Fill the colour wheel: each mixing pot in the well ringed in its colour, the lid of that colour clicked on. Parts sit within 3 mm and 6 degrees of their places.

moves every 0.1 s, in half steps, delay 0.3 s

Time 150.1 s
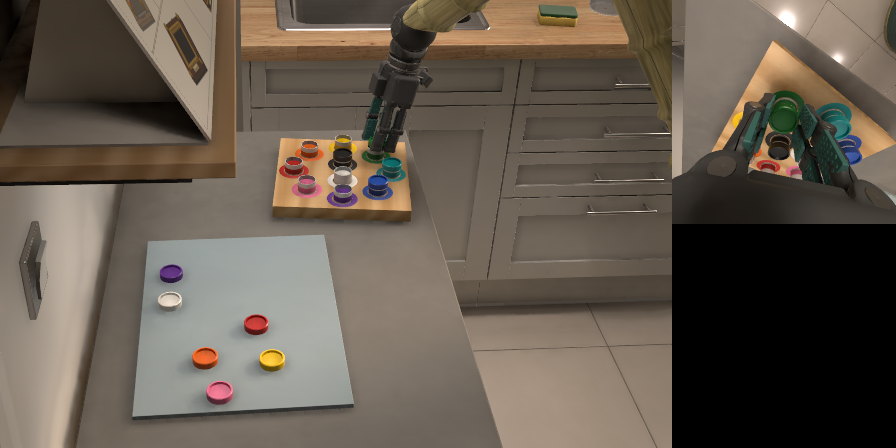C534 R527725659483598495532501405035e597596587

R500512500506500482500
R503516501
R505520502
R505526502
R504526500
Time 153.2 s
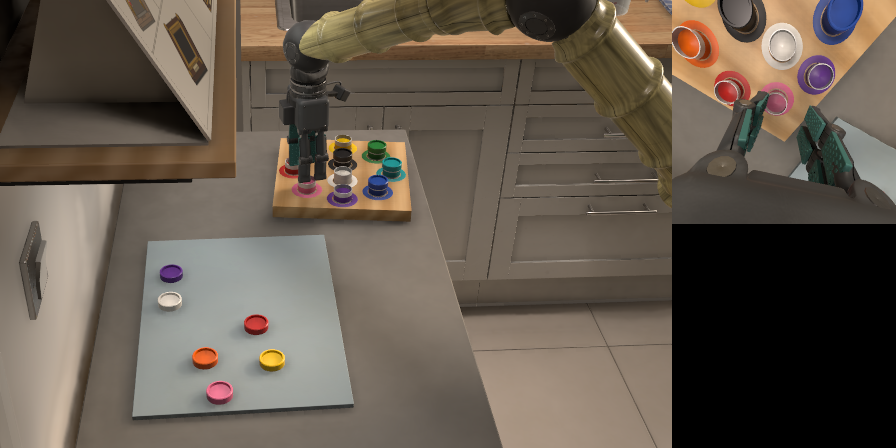C534 R488720617500600501532501405050e571612546

R432500422e477532466
R430498423e476534469
R429500421e475536472
R429500421e474536474
R429500421e473540477
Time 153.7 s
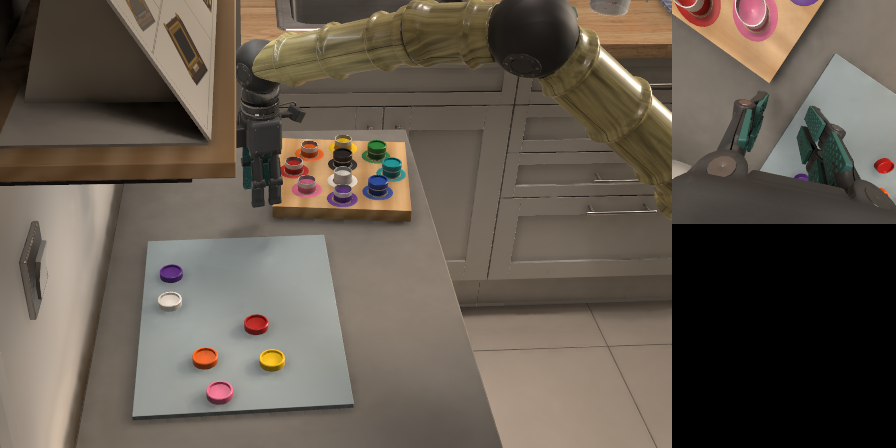C534 R467719594500600501532500405050e564621536

R429500421e472544479
R430502423e471546484
R434504428e471546488
R442510436e472546490
R454522448
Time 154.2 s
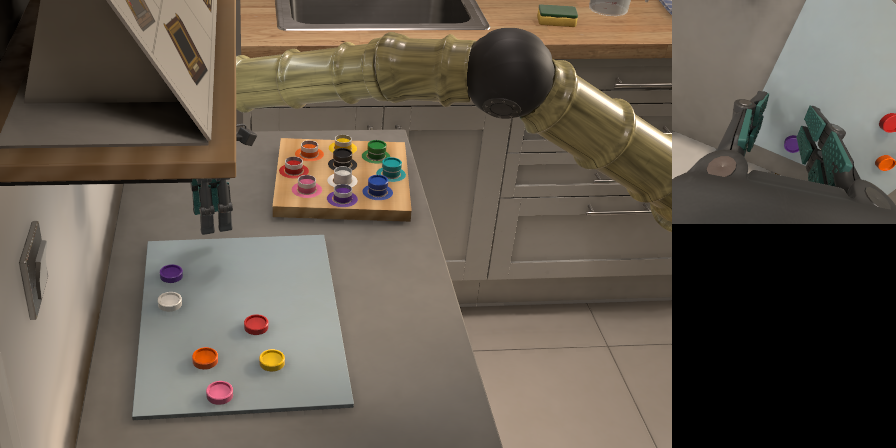C534 R448720573501600501532500405050e556632529

R466530462
R482530479
R492524491
R498516496
R500510500
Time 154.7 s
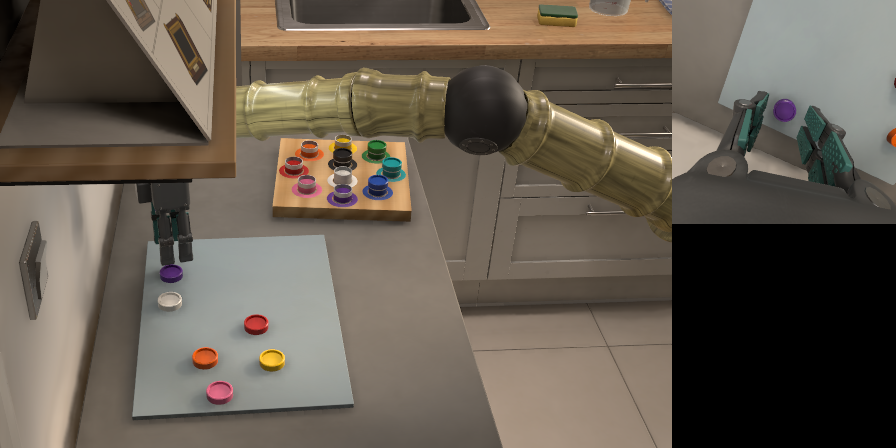C534 R438726563500600501532500405050e550643528

hold
hold
hold
hold
hold
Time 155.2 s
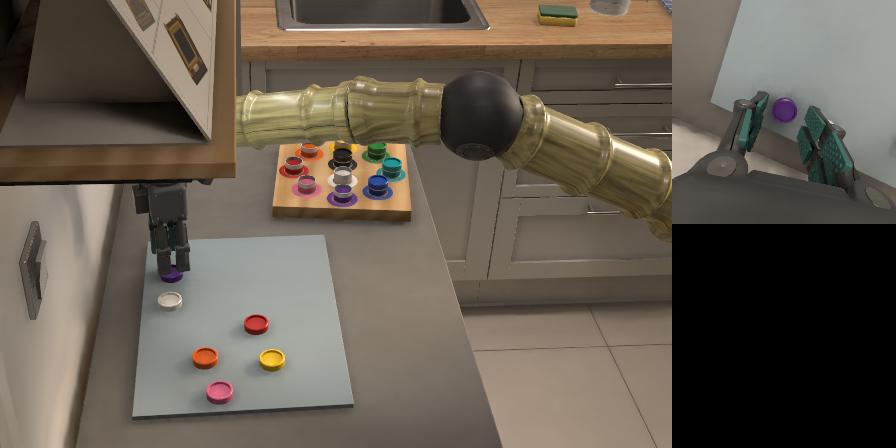C534 R438728563500600500532500405050e550644528

R502508499
R502518499
R502526499
R502524499
R502518499
R502510499
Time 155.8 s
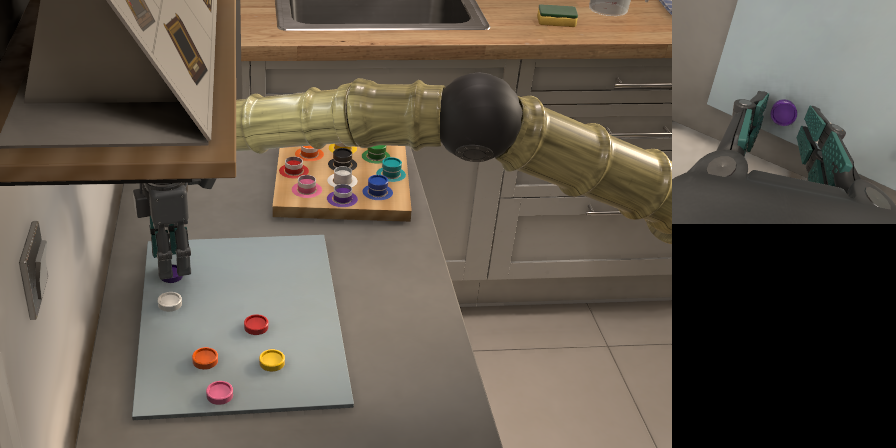C534 R438732563500600500532500405050e549645528

R500506500
hold
hold
R502498499500500500486
hold
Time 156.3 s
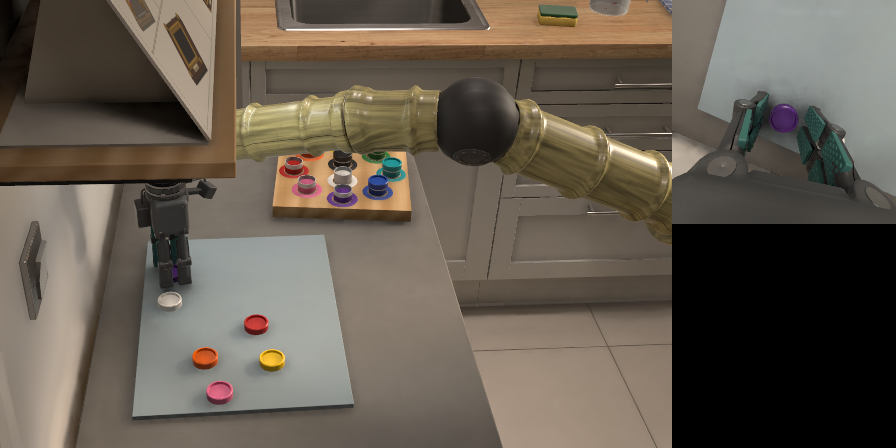C534 R438735563500600500532500405050e549646528

R502500499
hold
hold
hold
R500500500500500500490
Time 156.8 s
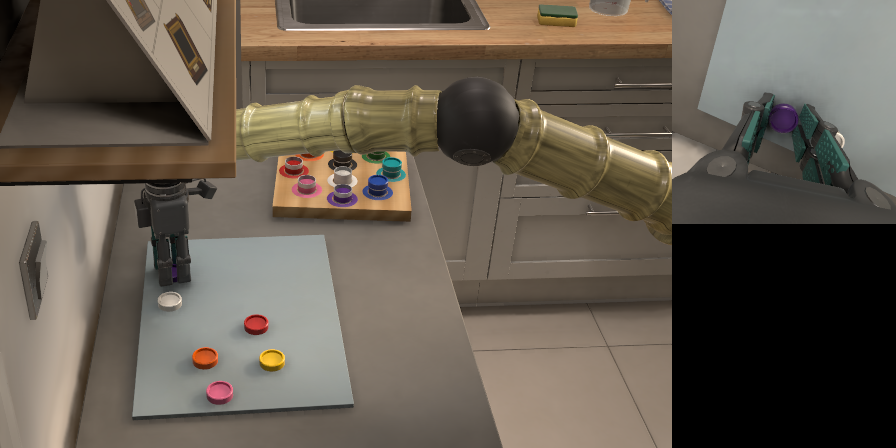C534 R438735563500600500532500405036e549646528

R500500500500500500490
R500500500500500500490
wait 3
R502482499e503498492
R505462502e508486494
R515442509501502502500
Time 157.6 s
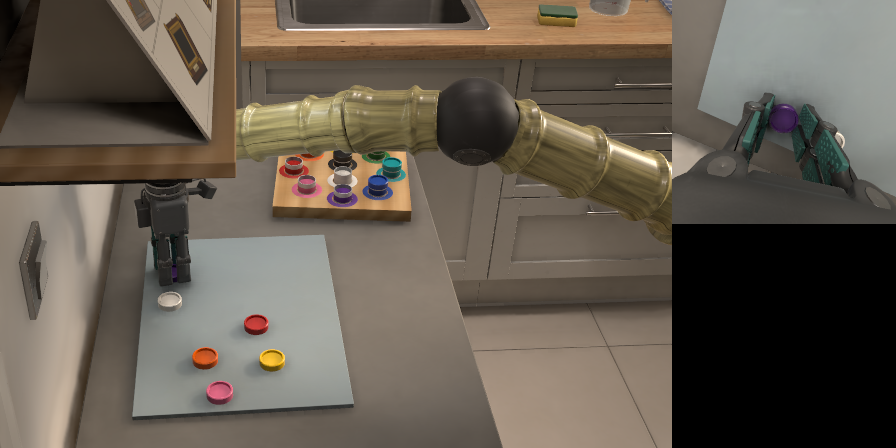C534 R438735563500600500532500405035e549646528

R528434519500504504500
R551442537499506507500
R570458553499508507500e550426496
R581476563499510507500e550432496
R584490564500508504500e546438502
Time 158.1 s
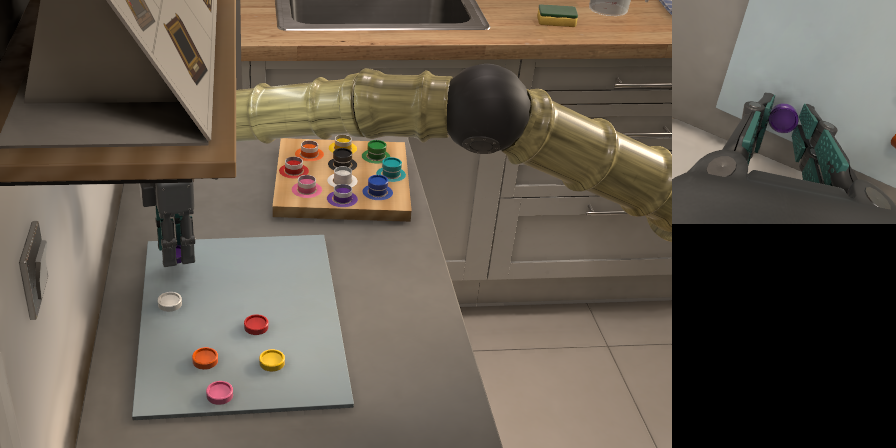C534 R442723566497600500530501405035e555635527

R586498563500508504500e545440509
R587498565499508507500e547444513
R587498565499508507500e545448518
R587498565499508507500e544450522
R584500564501508506500
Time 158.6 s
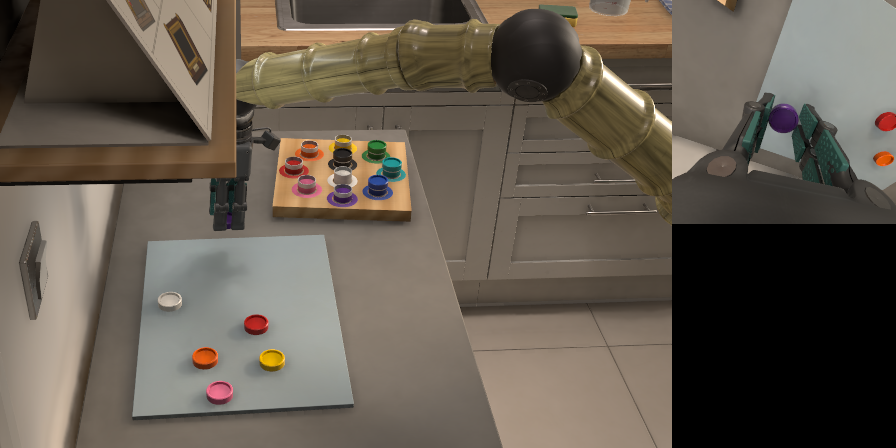C534 R466719584489599498522501402035e569617528

R584500564500508504500
R586498563498510505500e543456534
R584498564499510507500e544458536
R580500559501508506500e542462537
R574500555500506504500e538468538
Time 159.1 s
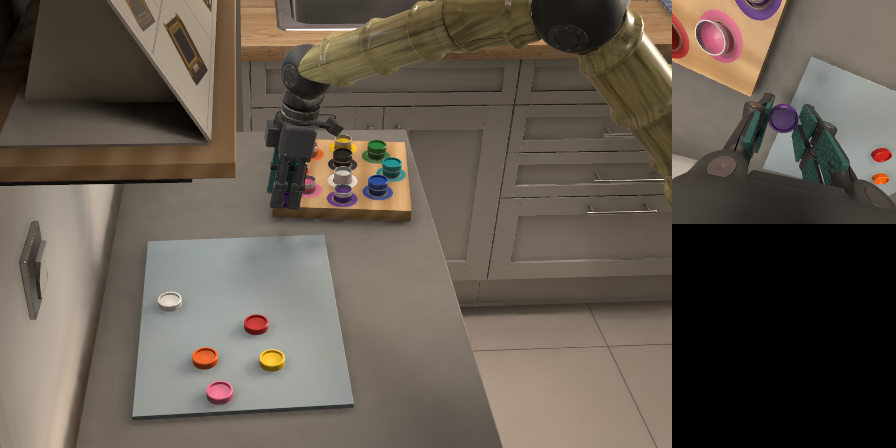C534 R487719600483599498515501401035e581604537

R561502546500506504500e530474535
R549506538499506503500e523482529
R535508526e514490522
R524510516501502502500e507494517
R512508508e501498508
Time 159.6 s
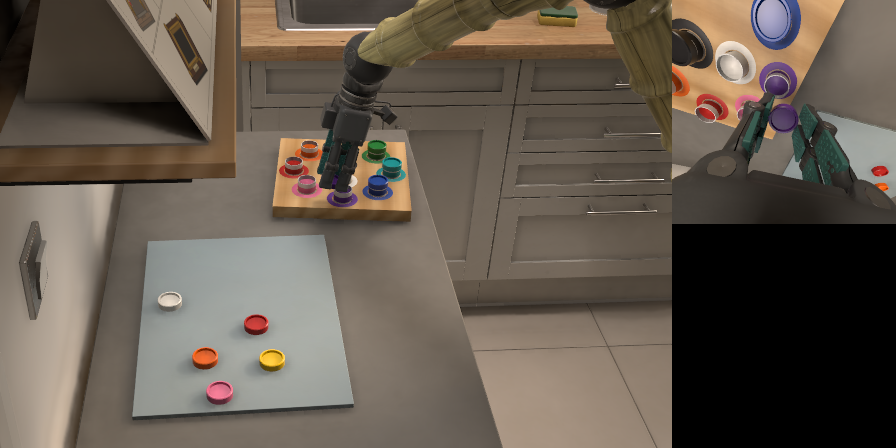C534 R507720615477597498508500400035e591595547

R505506502
hold
R500500500
hold
hold
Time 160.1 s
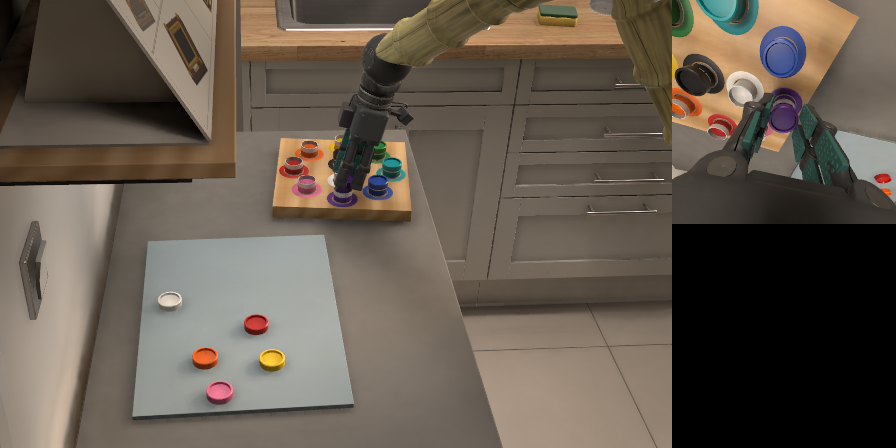C534 R511722618476597499507500400035e592594549

hold
R497512499
R495522498
R491520499
R488508498499500498500
R492500497501500487500
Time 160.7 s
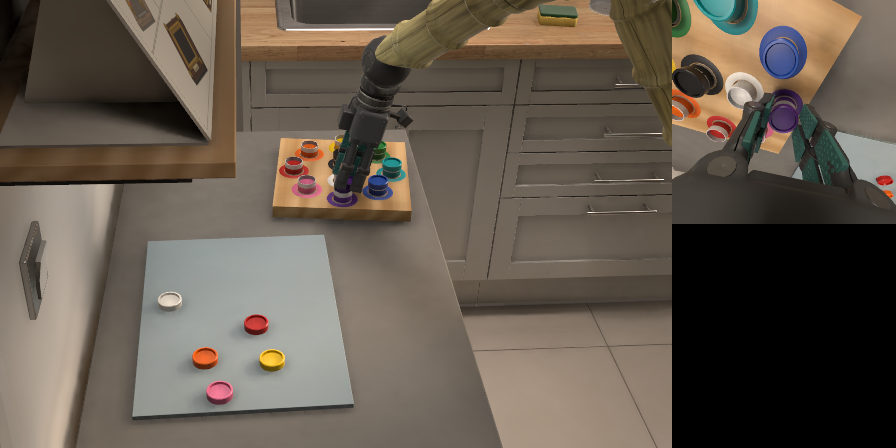C534 R510725619476597499507500400035e591595551

R493502499502500475500
R493508499504500468500
R496508500502500469500e440554456
R500512500501500482500
R502518499
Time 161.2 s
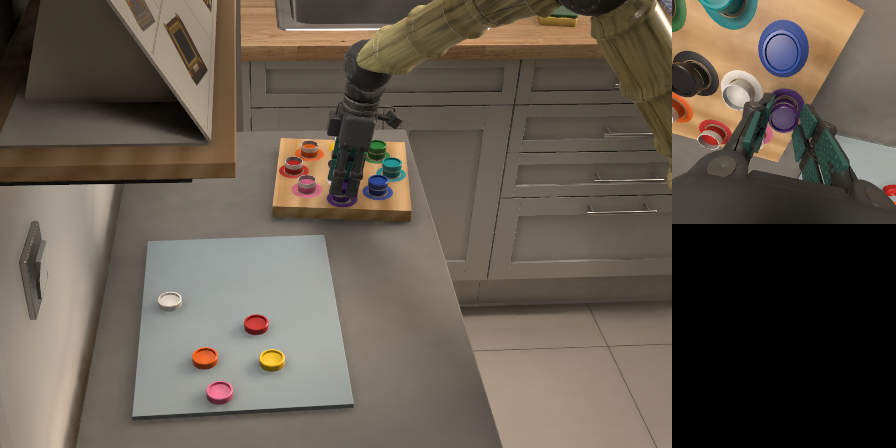C534 R508726618495600500507501400035e581603543

R504524500
R504530500499500498500
R503528501
hold
hold
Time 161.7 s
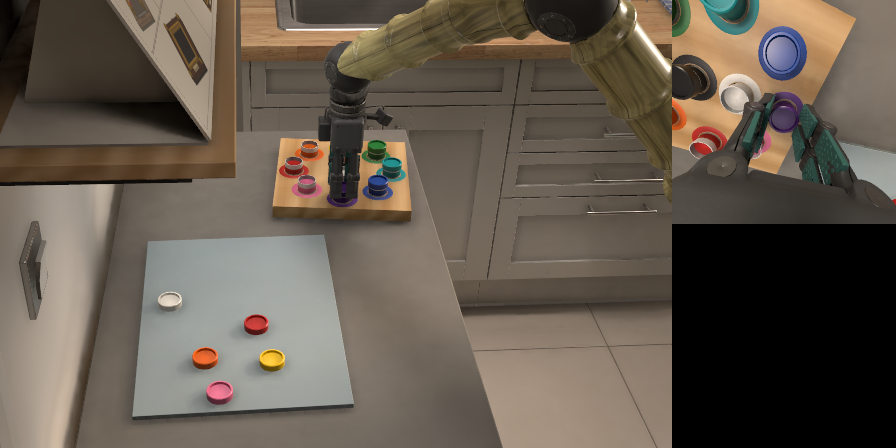C534 R508727618499600500507501400035e576607541

hold
R503510501
R503500501499500498515
R502498499
R502498499
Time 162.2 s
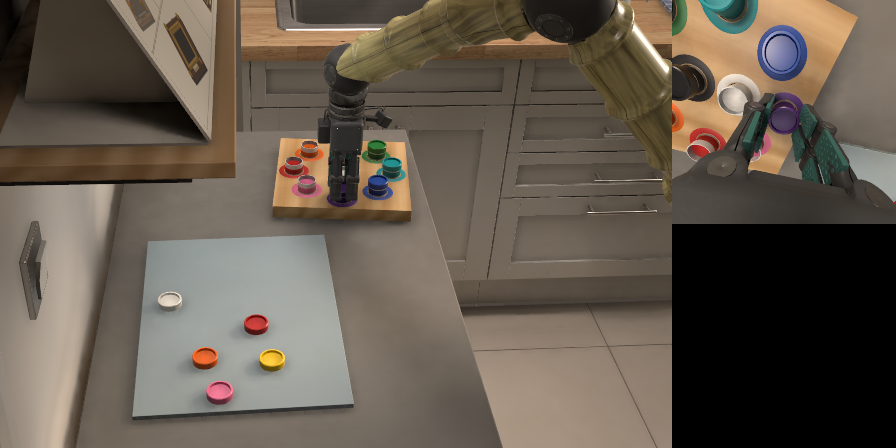C534 R508728618500600500506500400035e576607541

hold
hold
R500494500
R499486498
R497472488
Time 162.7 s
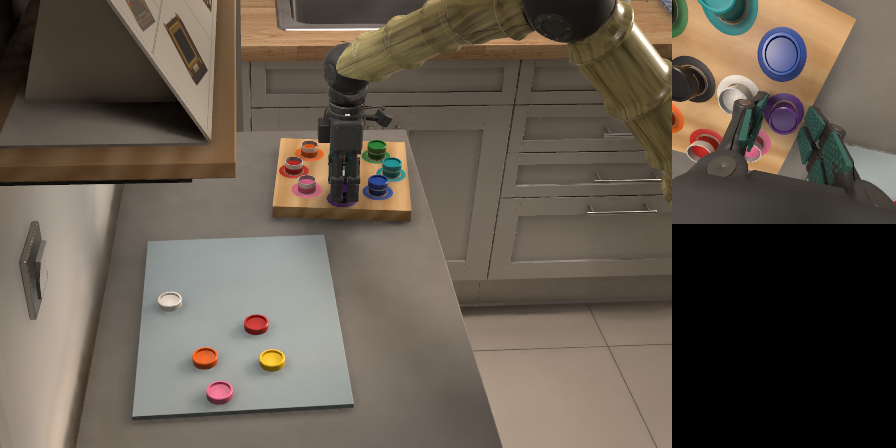C534 R509728618500600500506500400050e576607541

R493464475500498500500
R484468452500496500500e513496460
R473476431500494500500e510502448
R465486413500492500500e508506442
R464494406500492500500
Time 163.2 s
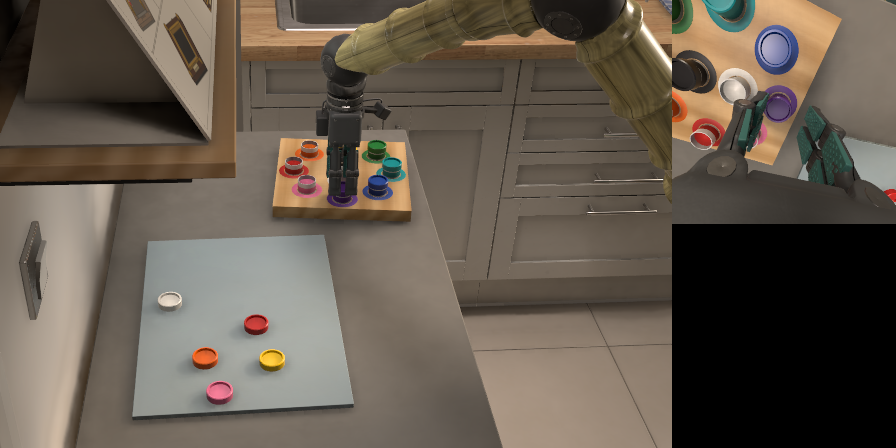C534 R507721613500600500508500400050e579606536

R465498404500492500500
R464500405500492500500
R464500405500492500500e505514446
R464500405498492501500e503518446
R463500403498492501500
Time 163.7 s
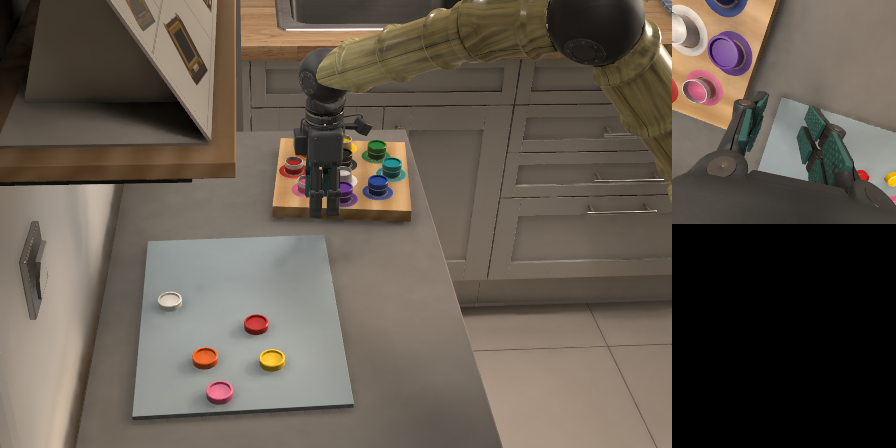C534 R497719588500600501515501401050e581608521

R465500404500492500500
R464500406500492500500
R464498405498492501500e502518460
R464498405498492501500e502518464
R464502406498492501500e503504488
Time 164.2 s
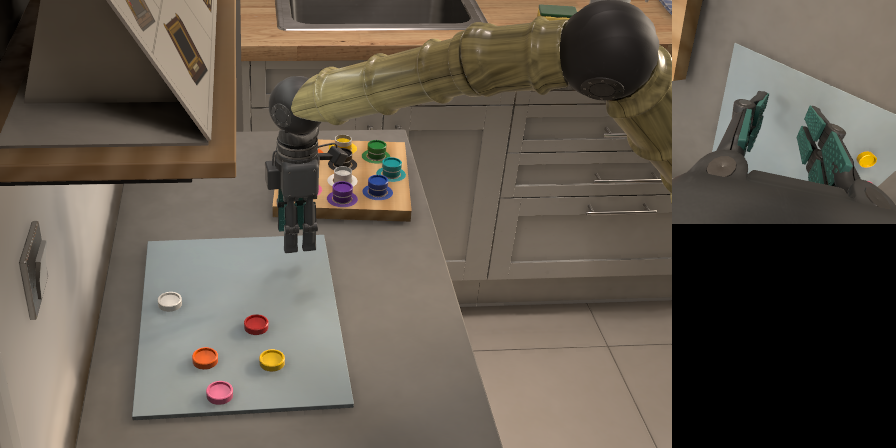C534 R486720560500600501523501403050e582613507

R467506412498492501500e500504496
R471512421498492501500e496504500
R476524434500494500500e491502510
R483530455500496500500
R490530476
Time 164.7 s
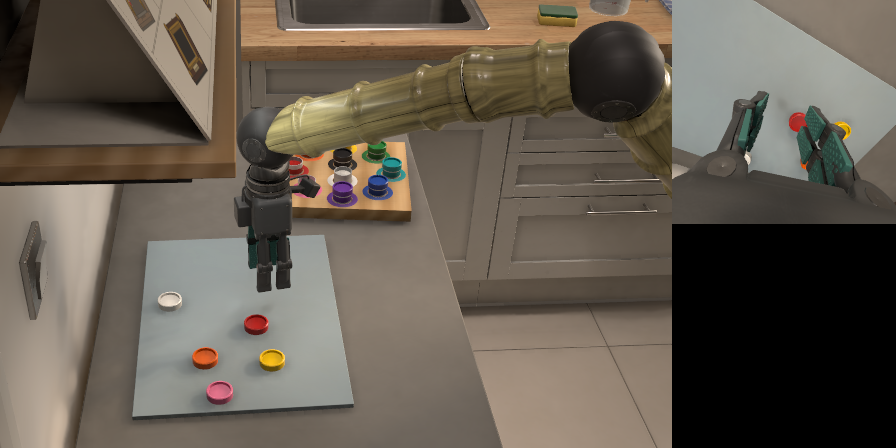C534 R478721538500600500530500405050e582616502

R495526489498498501500
R500516496
R502508499
hold
hold
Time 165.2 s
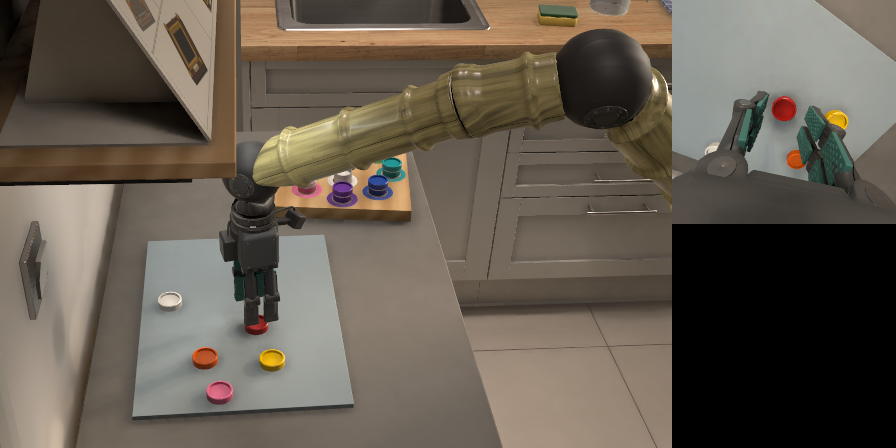C534 R475728531500600500532500405050e579618503

hold
R501500502
hold
hold
hold
R500510500
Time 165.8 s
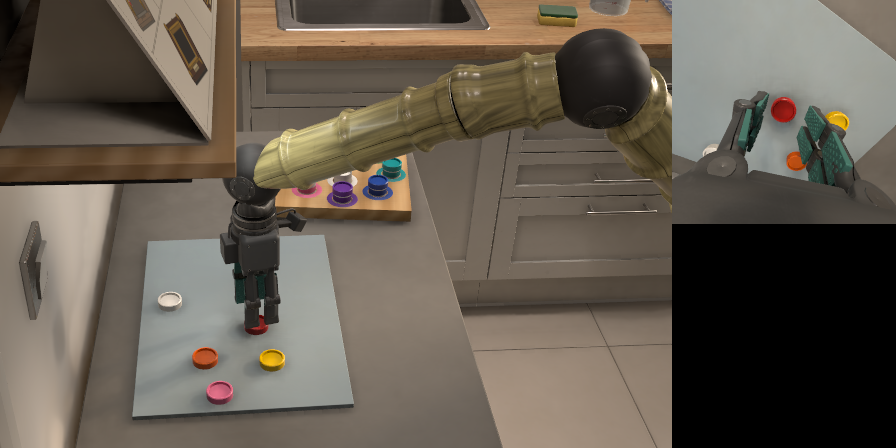C534 R475728531500600500532500405050e579618503

R500520500
R501526502
R503524501
R502518499
R499512498
hold
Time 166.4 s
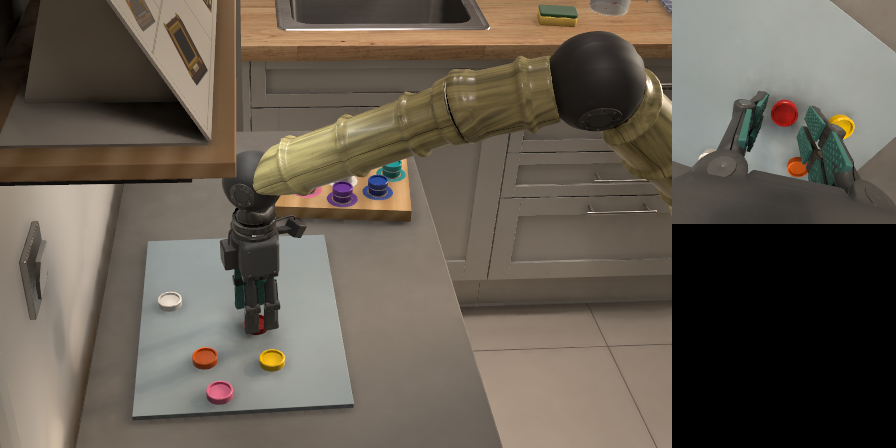C534 R475733532500600500532500405050e577619503

hold
R502498499500500500486
R502500499
R500502500
hold
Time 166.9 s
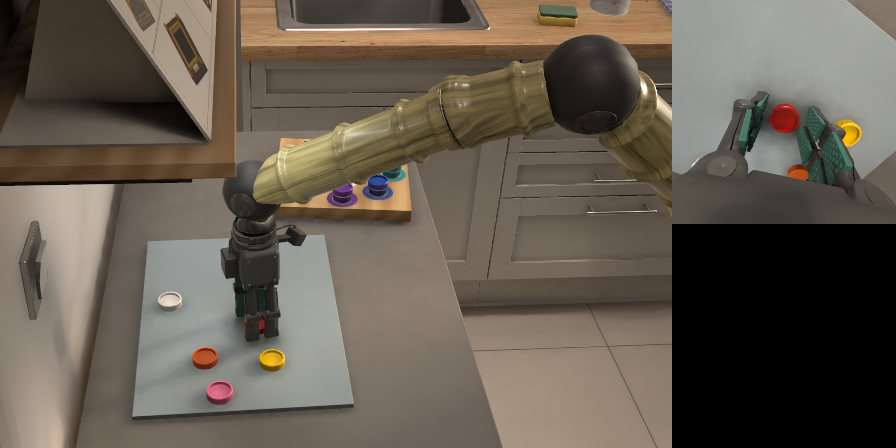C534 R475735532500600500532500405045e577620503

hold
hold
R500498500501500502464
hold
R502500499500500500500
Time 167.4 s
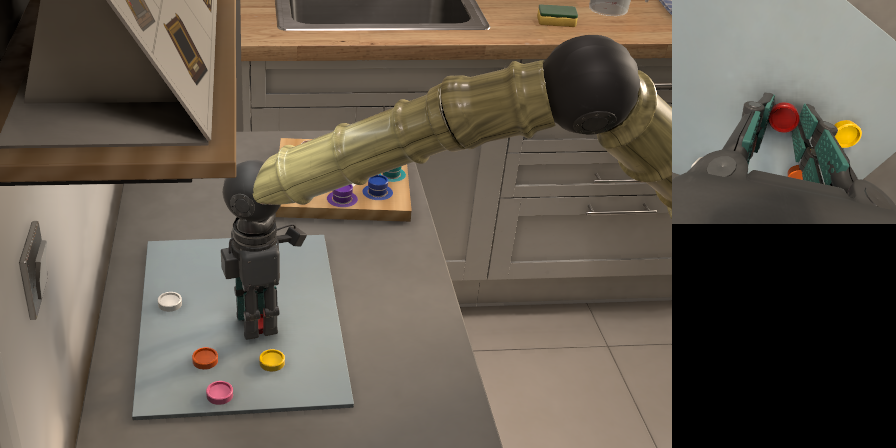C534 R475735532500600500532500405036e576620504

hold
hold
hold
R500482500
R501464502e512488497
R502444514499500503500e519478505
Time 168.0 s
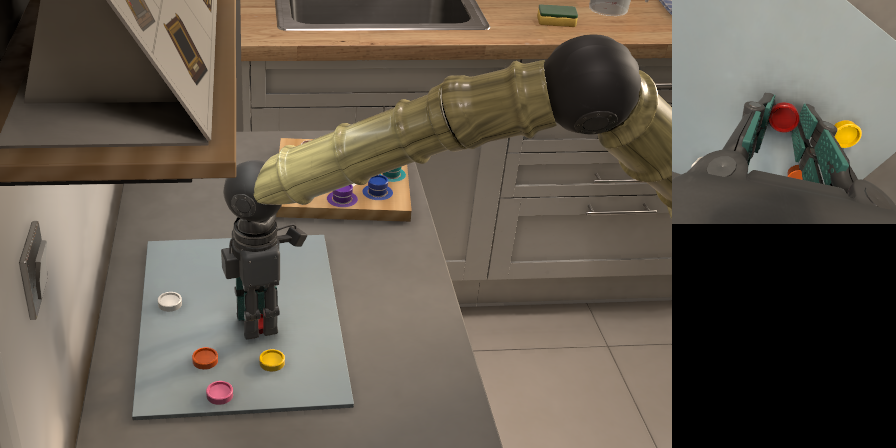C534 R475735532500600500532500405035e577620503

R504436531e520470517
R506442560497500503500e518466536
R509456583498500505500
R510478596498500505500
R511492602499500507500
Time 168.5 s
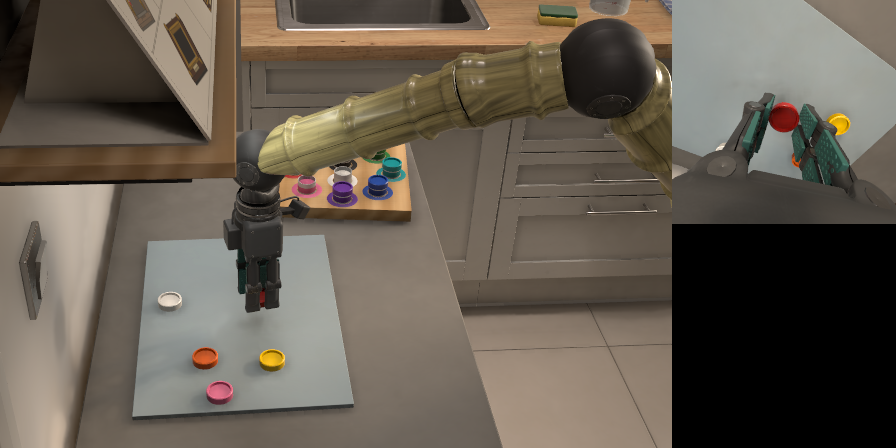C534 R476722539498600499532500405035e581613507

R512498604499500507500e496478562
R514500603500500504500e495482561
R514498603500500504500e495484565
R512500604499500507500e497484569
R512500604499500507500e498486571
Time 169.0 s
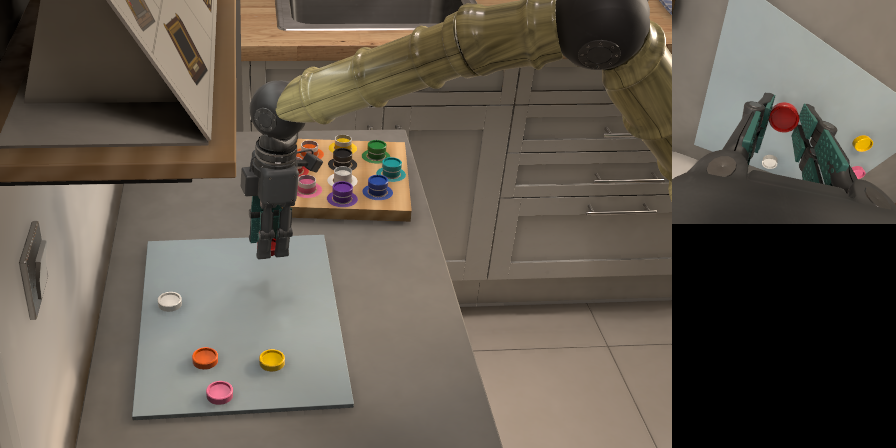C534 R479719566492600497532500405035e581606525

R514498603498500505500e498490572
R513498601498500505500
R511500602501500506500
R512500604501500506500
R512498604499502507500
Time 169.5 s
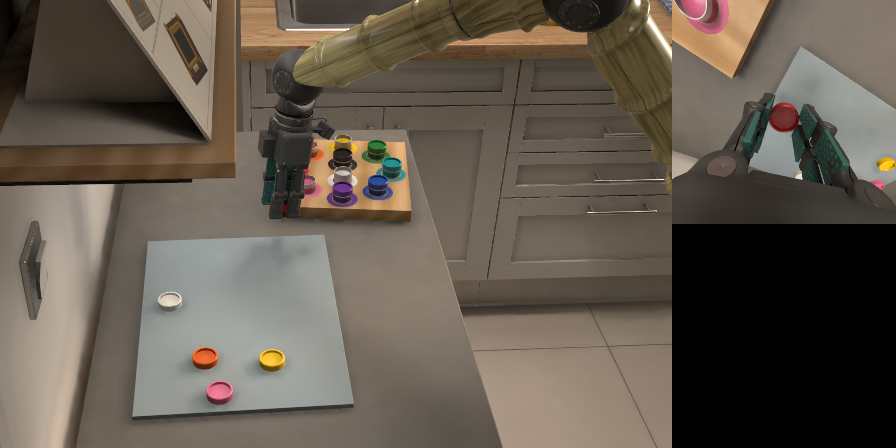C534 R483719597486599495533500405035e581603545

R514498603498502505500e503500577
R513500601498500505500e503504573
R510500594499500507500e505504572
R510500589501500506500e507506567
R512502573500500504500e505508557
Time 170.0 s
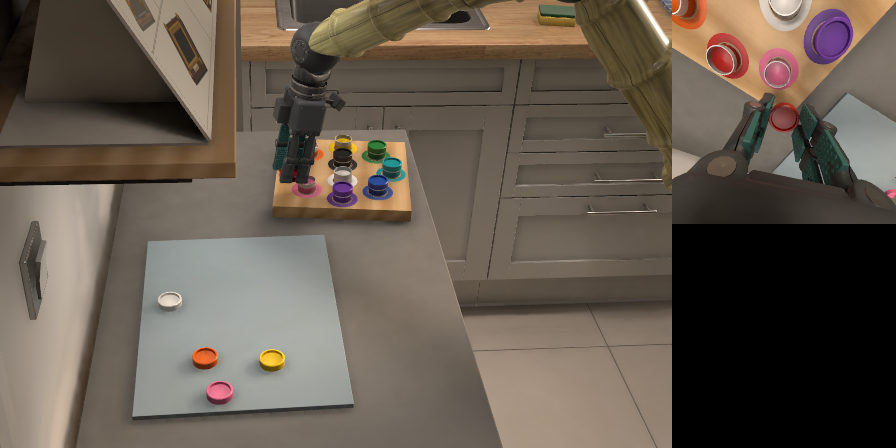C534 R486719625481598493532499405035e582603567

R509506557
R505508541501500502500
R503510527501500502500
R503508512
R502504504
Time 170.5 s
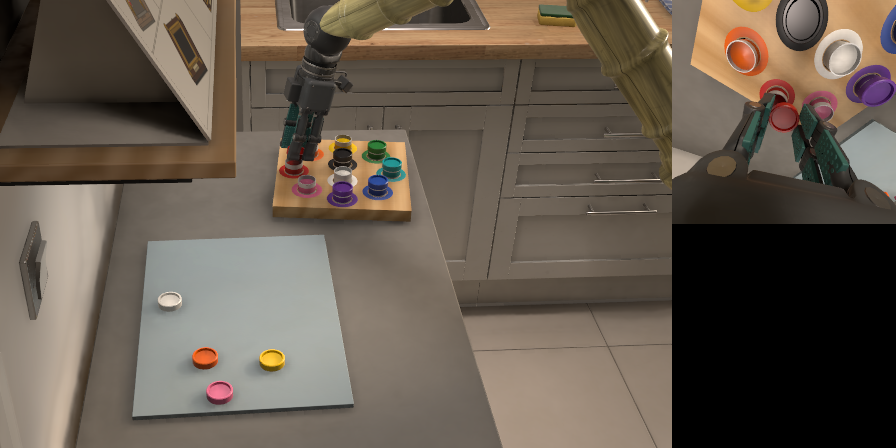C534 R488721641478597492532500405035e583605581

hold
hold
hold
hold
hold
hold
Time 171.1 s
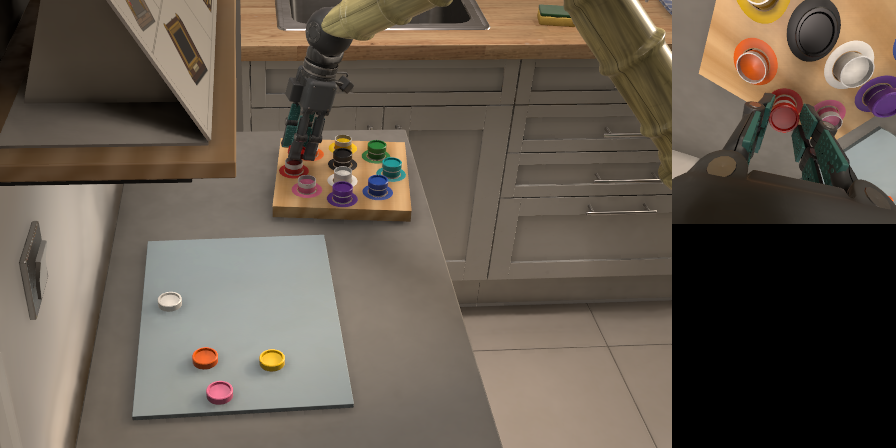C534 R488722643477597493532500405035e583605583

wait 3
R498510496
R494522496
R490518496
R490506496
R493500494503500488500
R494502496509500476500
R492506497512500471500
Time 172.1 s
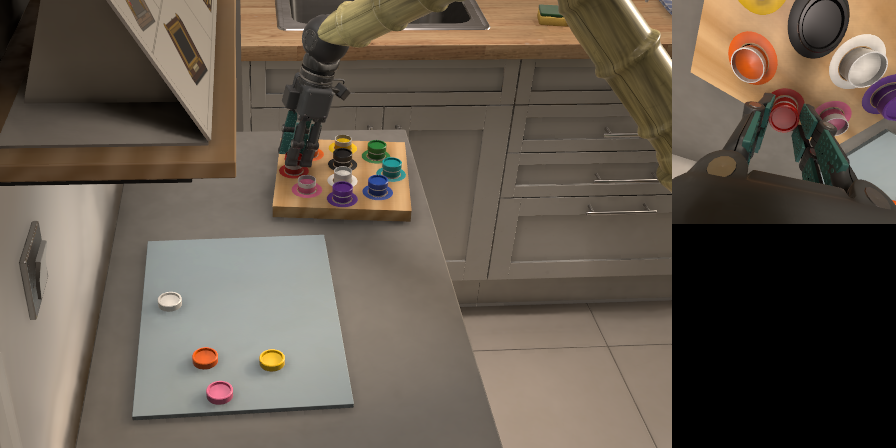C534 R486725642478597492532500405035e580607584

R497508497510500472500
R499514498506500482500e460534467
R502520499e477520488
R503526501e489512500
R504532500e493510505
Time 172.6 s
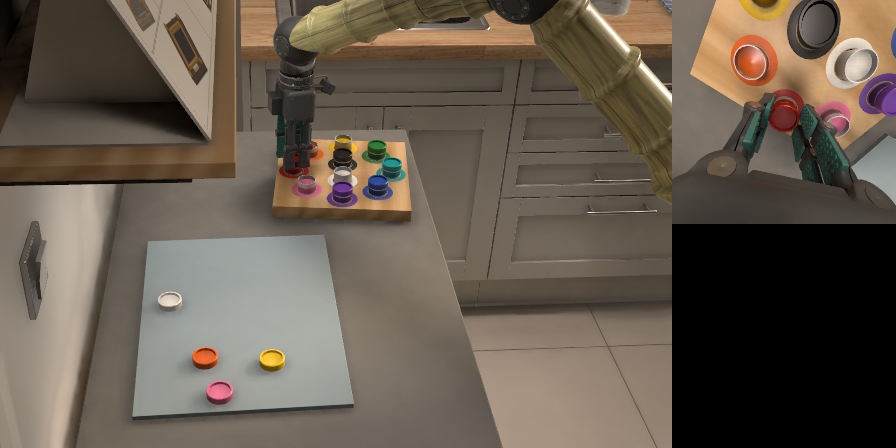C534 R485727642499600500532500405035e568616572

R503532501499500498500e493510505
Re492510506
hold
hold
R500512500
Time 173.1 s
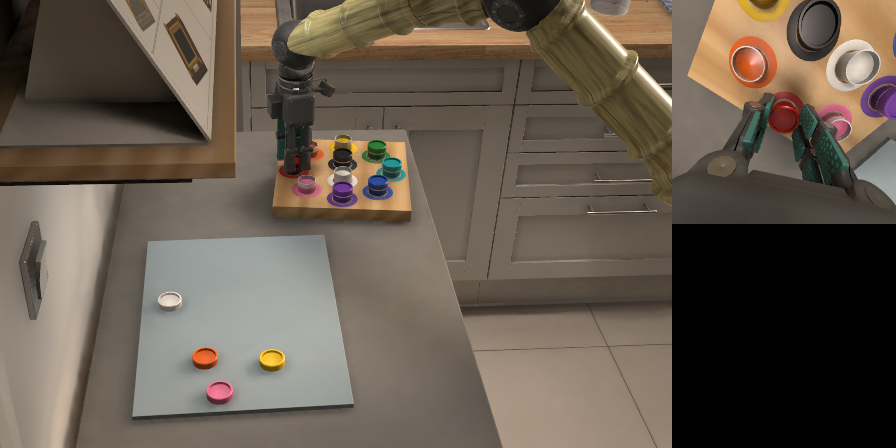C534 R485728642499600501532501405035e567617572

R500500500499500498515
R502498499
R502498499
hold
R500496500
R500492500
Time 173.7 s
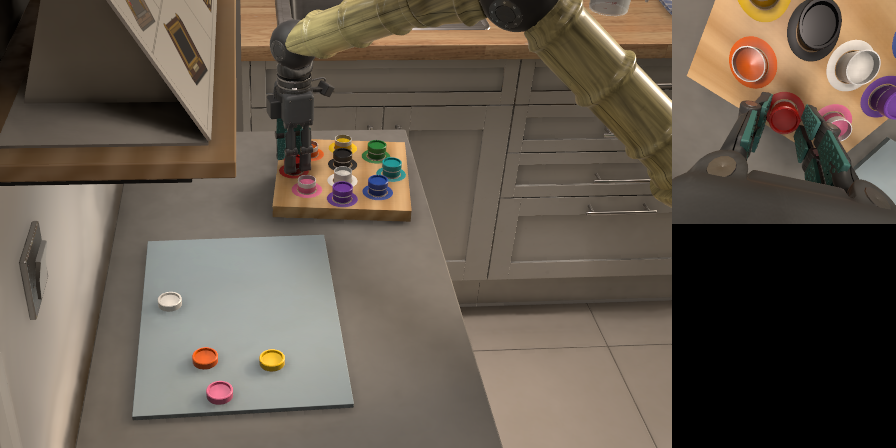C534 R485728642500600500532500405050e567617572

R501484497
R496472486
R488464472
R478468449
R469478428
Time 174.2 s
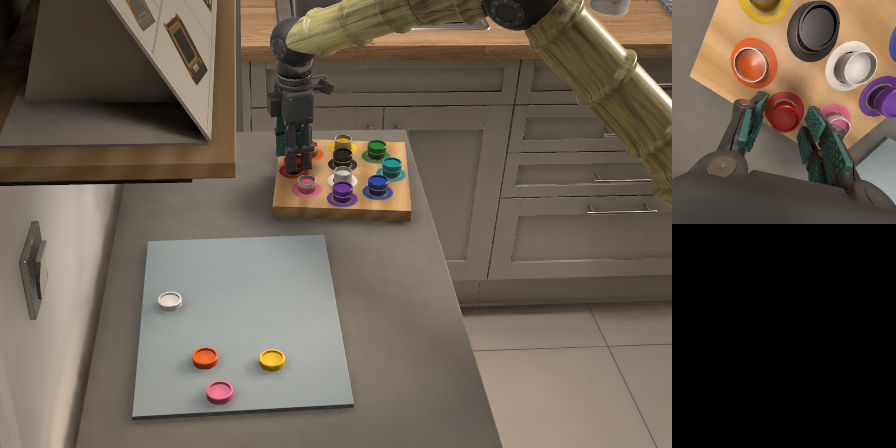C534 R485725642500600500532500405050e568615571

R461488414
R458496407e486512441
R457500403e485514439
R457498403e487514445
R457498405e488514446
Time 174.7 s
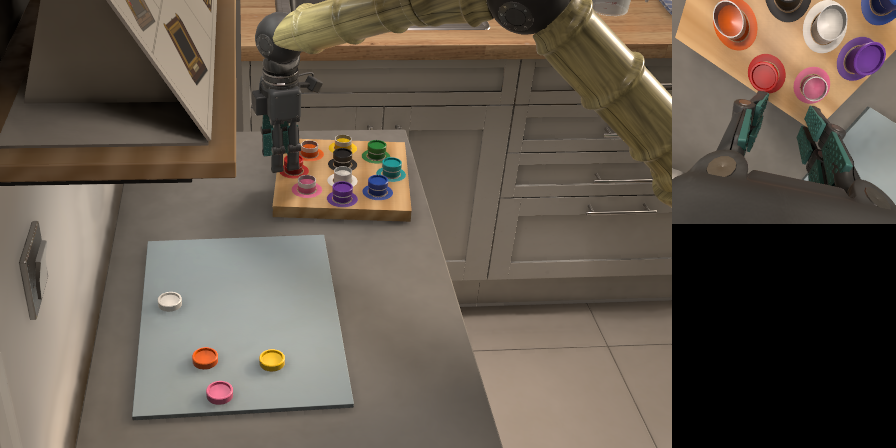C534 R476719622500600501532501405050e567615558

R457500405e489516448
R456500403e490518450
R456500403e488522451
R457498405
R458498403
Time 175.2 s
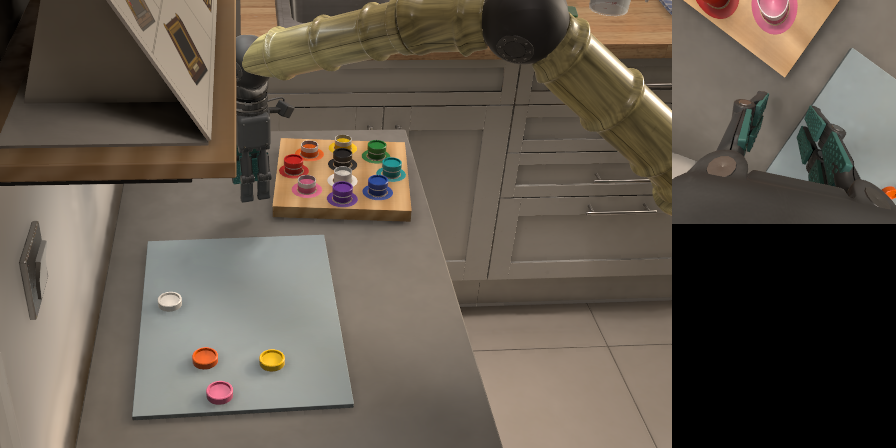C534 R465720599500600501532501405050e563620543

R457498403
R457500403
R457500405e485532459
R457502405e485536459
R460506411e483536466
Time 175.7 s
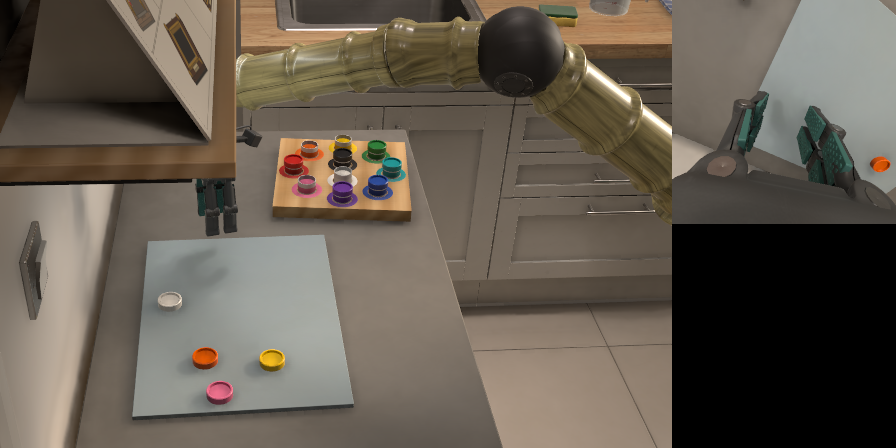C534 R453719573500600501532501405050e560627531

R464510420e484536472
R471520436
R480530454
R489532474
R495526489
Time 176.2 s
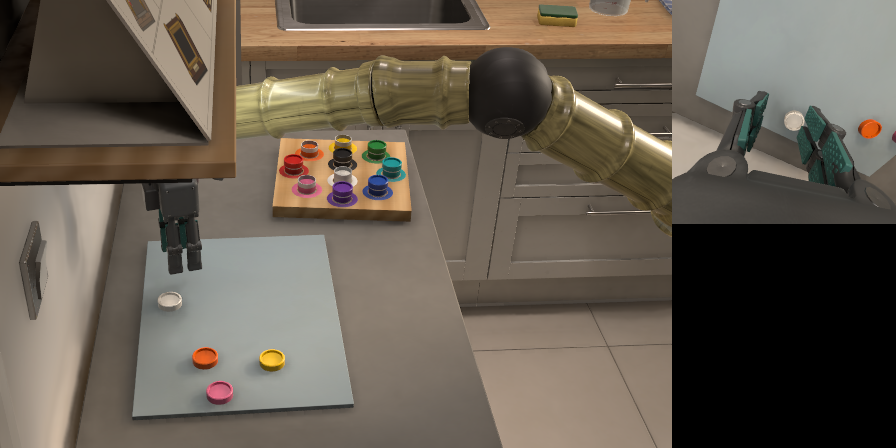C534 R441722548500600501532501405050e556637522

R498516496
R502508499
hold
R500500500
hold
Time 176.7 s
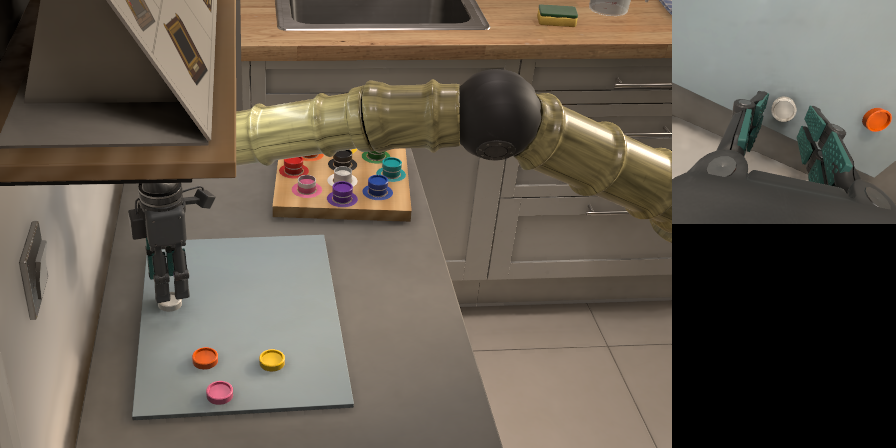C534 R440728544500600500532500405050e554640521

hold
hold
hold
hold
R502510499
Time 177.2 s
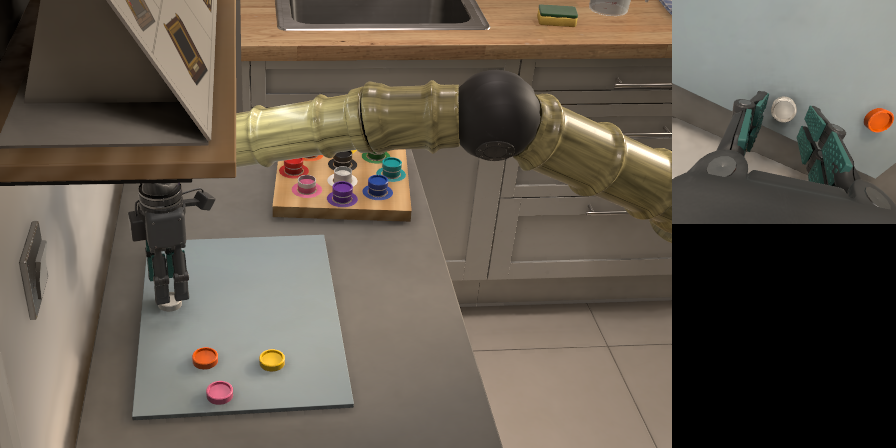C534 R440728544500600500532500405050e554640521

R502520499
R502526499
R500524500
R500518500
R502510499
R502504499
